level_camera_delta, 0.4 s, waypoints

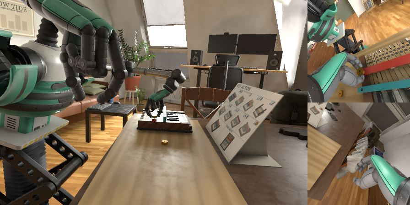R -87 49 289, 1 100 0, 99 -1 -14, 22, tips 15 28 124, 24 65 125, 6 65 125, -10 40 66, -22 39 59. L 19 259 980, 0 100 0, 98 0 20, 24, tips 15 -28 124, 24 -66 126, 6 -67 126, -10 -43 56, -22 -42 51. Base. Camera 352, 1 20 98, 100 -5 0

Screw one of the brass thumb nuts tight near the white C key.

R500500500t500500500i500500500r500500500l500500500 L499500501500409500506t500503500i500496500m500497499r500502503l500501503 B500500500
